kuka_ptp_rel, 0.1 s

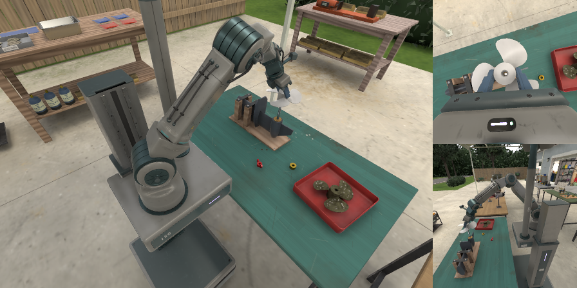R joints -70 38 39 91 -57 41 -119, 25 656 1051, 13 49 -86, 97 -25 1, 46. Torso joints 557. Base. Camera 495 -120 1590, -55 45 -71, 64 76 -1

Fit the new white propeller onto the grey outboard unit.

PTP_REL {A1 -0.25, A2 0.33, A3 -0.43, A4 0.31, A5 -0.57, A6 -0.55, A7 0.64}
GRIP(36.0)
